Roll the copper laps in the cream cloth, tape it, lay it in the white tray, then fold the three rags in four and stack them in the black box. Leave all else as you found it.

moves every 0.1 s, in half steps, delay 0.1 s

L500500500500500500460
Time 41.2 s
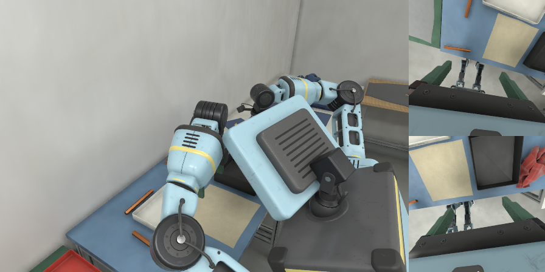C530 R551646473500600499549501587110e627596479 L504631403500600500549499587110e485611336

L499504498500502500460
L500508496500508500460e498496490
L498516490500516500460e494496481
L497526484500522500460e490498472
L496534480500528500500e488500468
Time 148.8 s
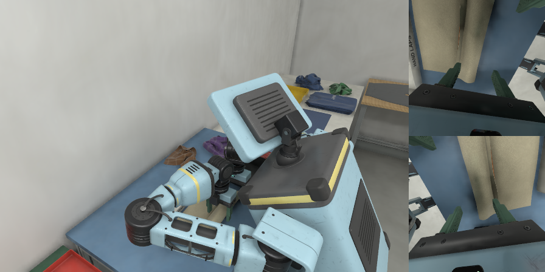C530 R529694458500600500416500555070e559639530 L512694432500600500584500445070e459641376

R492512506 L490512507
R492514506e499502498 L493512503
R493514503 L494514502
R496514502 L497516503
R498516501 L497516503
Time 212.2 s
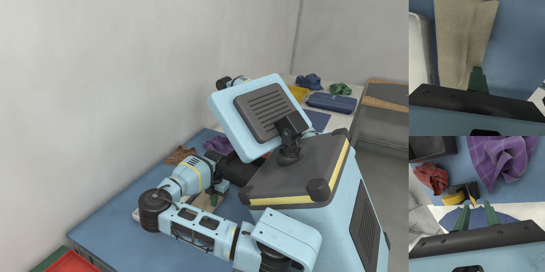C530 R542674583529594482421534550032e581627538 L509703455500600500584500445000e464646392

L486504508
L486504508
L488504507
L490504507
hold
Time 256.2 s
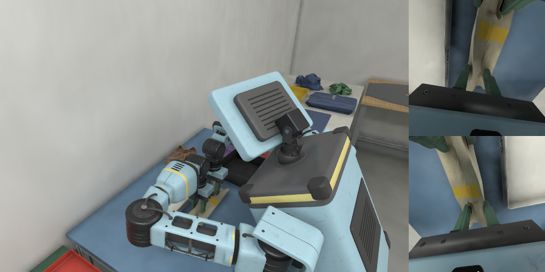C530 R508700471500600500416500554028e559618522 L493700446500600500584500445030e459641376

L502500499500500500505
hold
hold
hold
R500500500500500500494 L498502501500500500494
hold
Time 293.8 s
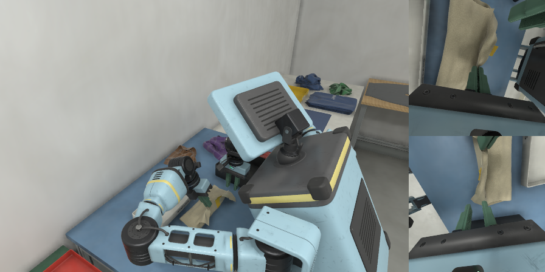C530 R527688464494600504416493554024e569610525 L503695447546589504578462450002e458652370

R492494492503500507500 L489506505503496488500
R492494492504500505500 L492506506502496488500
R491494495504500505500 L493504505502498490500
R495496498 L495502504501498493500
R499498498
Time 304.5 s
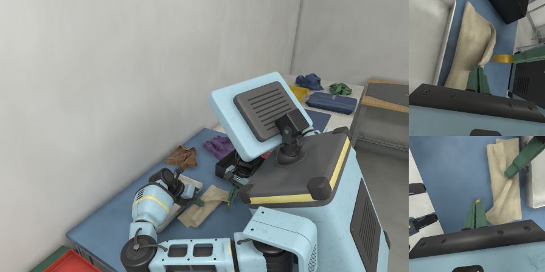C530 R525691448473596491418482554001e563611521 L497698451565574519572449453002e458662363

R496480500493500490500 L507490495506500508500
R492480501493500488500 L508490494506500508500
R490482502489498485500 L508490494506500508500
R488482503487498484500 L508490494506500508500
R487482506487500484500 L510490493506500508500
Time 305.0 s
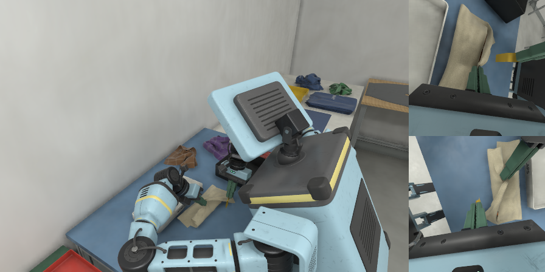C530 R523686448485597483416496554001e566613525 L499696449559578523576458451002e458660360

R489484505488500483500 L510492493506500508500
R490484502489500485500e498512505 L508492494506500508500
R490488502491500489500e499506503 L507494495
R493492503495500493500e499506503 L506496498502500504500
R498498501497500497500
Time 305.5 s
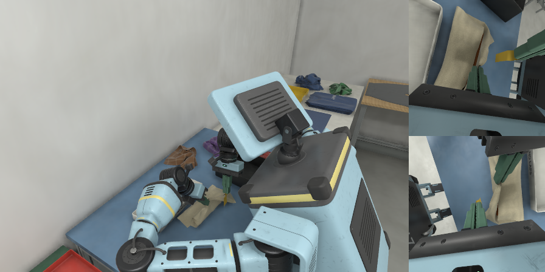C530 R520682449497596473417513554001e566617527 L501694448553580527579465449002e457657358

hold
R500500500
hold
R501498502
R503492507 L498502501
R506482515 L494502502
R513468525 L493504505499500498500
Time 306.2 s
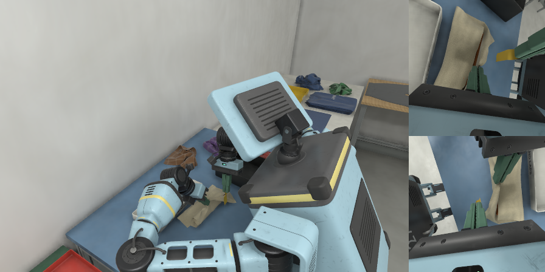C530 R520681450498596472417514554001e566618528 L501694448553581527579466449002e457657358

R518458538502500499500 L492508506497502497500
R524464551e554492525 L490510507497502497500
R527474558e563498530 L489508509497500497500
R530484563 L488508507497500497500
R532488569 L490510507495500498500
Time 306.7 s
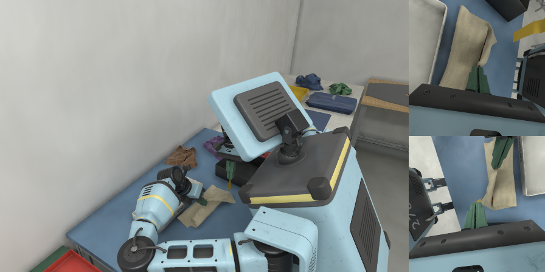C530 R525672461498596473417514554001e579616534 L499696450555580525578463449002e457659360

R533492571 L492512506495500498500
R531494572e569518523 L493510505496502500500
R529494568e564516518 L493510505496502500500
R529492562e558516514 L493508505
R522494545 L494506502497500499500
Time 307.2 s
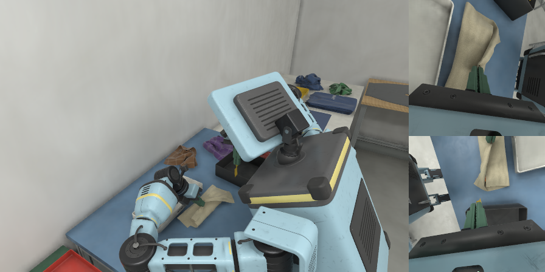C530 R534669480498596472417514554001e597622542 L497699451556580520576459450002e458660363

R513498529 L496506502
R504500514
R502500504
hold
hold
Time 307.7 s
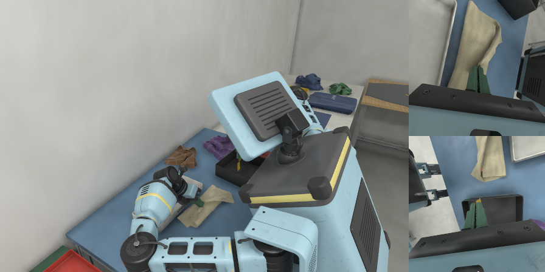C530 R537668488498596472417514554001e604624543 L496700452557580519576458451002e458660364

hold
L498500501502500504538
L498502501502502510500
L500502500503502518500
L500502500507502525500e497474497
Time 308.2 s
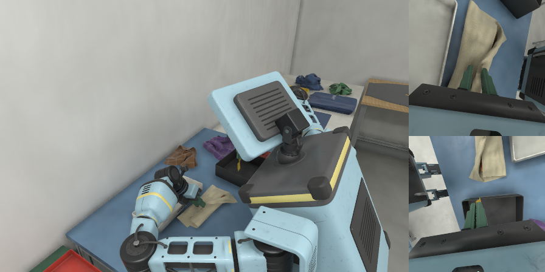C530 R537668487498596472417514554001e604624543 L496700452553583520578463449027e458659364

L497504499508502529500
L497504499509504531500
L498502501509502531500
L498500501508502534500
L499500498507500532500
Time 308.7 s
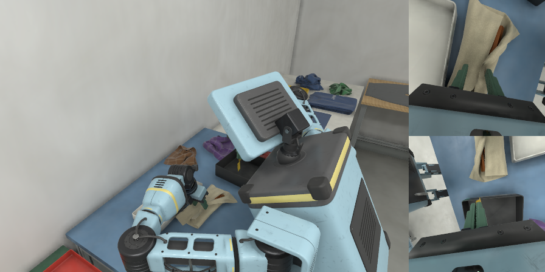C530 R537668487498596472417514554001e604624543 L495701452528593526584490446040e457653364

L499498498507500532500
L499496498505500533500
L500496500504500529500e501474517
L500498500504500520500
L500500500504500514500
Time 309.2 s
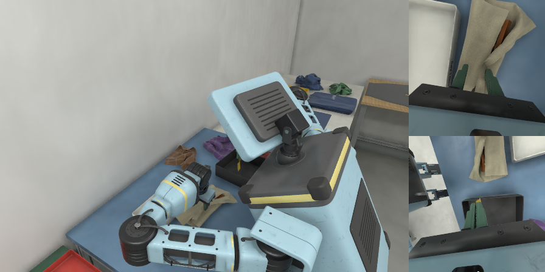C530 R537669487498596472417514554001e604624543 L495700452501595530583517446040e457647367

L500498500
hold
hold
hold
hold
hold
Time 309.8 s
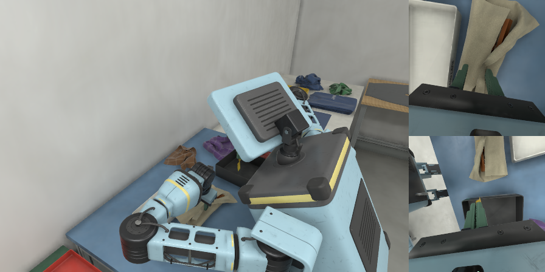C530 R537668487498596472417514554001e604624543 L495700452497595532582521446040e457646368

hold
L499500503
L499500507
L500500511
L500500515
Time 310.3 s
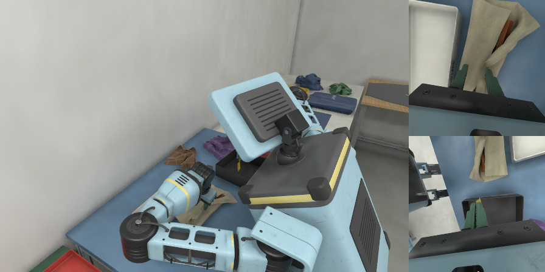C530 R537668487498596472417514554001e604624543 L495700453497595532582521446040e457646368

L500500520
L501500522
L501500522
L503500523
L507500521
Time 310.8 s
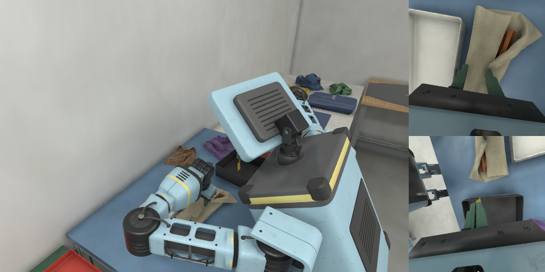C530 R537668487498596472417514554001e604624543 L495700458497595532582521446040e458646373

L511500521
L511500521
L512500523e510492528
L512500523
L511500521
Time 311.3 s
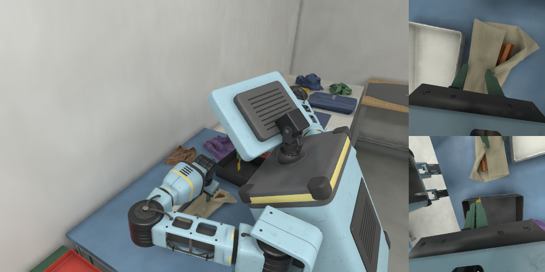C530 R537668487498596473417514554001e604624543 L498699464497595532582521446040e460646380

R500502500 L511502519
L511498519
L508500514
L506500508
L502500504
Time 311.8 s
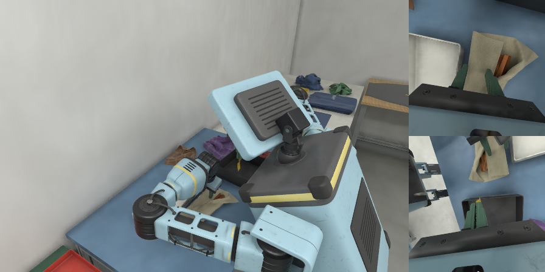C530 R537668487498596472417514554001e604624543 L501700469497595532582521446040e462645385

hold
hold
L500496500499500503492
L500490500
L502482499500498504500
L504476498499500507500
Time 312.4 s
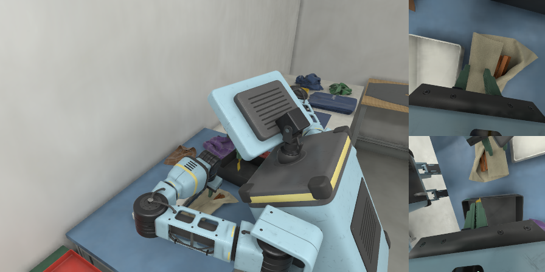C530 R537668487498596472417514554001e604624543 L501699469496595531582521446032e462645386

L512478493500506511500
L519482489503510512500
L527488482504516515500
L535494476505522517500
L539496474506524519500
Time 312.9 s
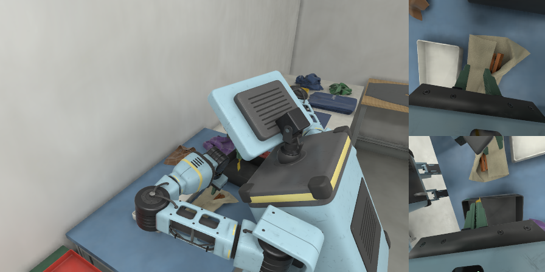C530 R537668487498596472417514554001e604624543 L505694467488594533575531441032e463640388

L542498475506526519500e507476510
L542498475506526519500e507480512
L538500477508526518500e506488513
L533506481510524518500e506494513
Re500498500 L530514485511524515500e505502511
